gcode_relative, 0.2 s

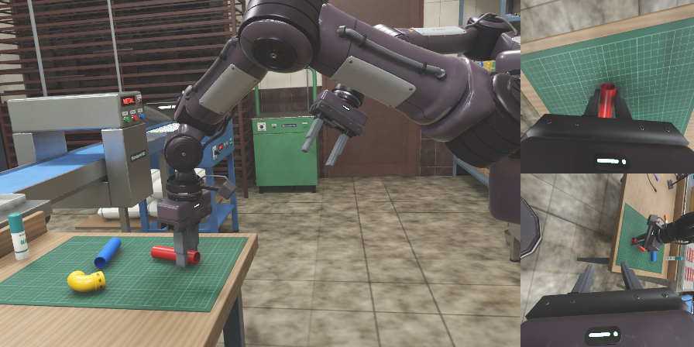R 430 203 175, -2 63 -78, 39 73 57, 50. L 498 488 13, 8 4 -100, -49 87 -1, 24. Camera -213 796 340, 80 -55 -22, -58 -81 -6

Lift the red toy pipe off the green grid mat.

T1 G91 G1 X5.8 Y8.3 Z-3.1 A1.9 B0.7 C-1.0 S50.1
T2 G91 G1 X0.2 Y0.2 Z14.9 A0.0 B0.0 C0.0 S0.8
